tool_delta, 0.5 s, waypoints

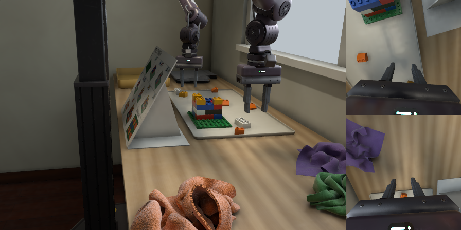R 235 258 922, 0 100 0, -99 0 -14, 40. L 71 300 1453, 0 100 0, -98 0 19, 45. Base. Camera 394, 0 29 96, 100 -1 0

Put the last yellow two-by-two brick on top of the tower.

R499500500500500500500 L367544536500500530500 B500500500
